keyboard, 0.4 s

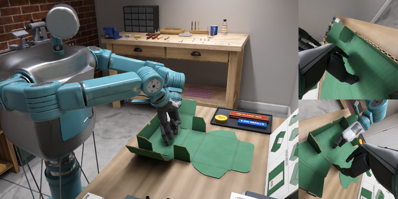R 62 458 764, 19 95 -25, 46 14 87, 14, tips 15 27 124, 15 67 125, 6 44 74. L 66 547 883, 20 98 -10, 43 1 90, 50, tips 15 -3 124, 15 -91 125, 6 -43 74. Base. Camera 563, -2 40 92, 100 4 0

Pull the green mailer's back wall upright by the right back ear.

L> r15 s1 i1 l1 x6 thumb -1 1 1
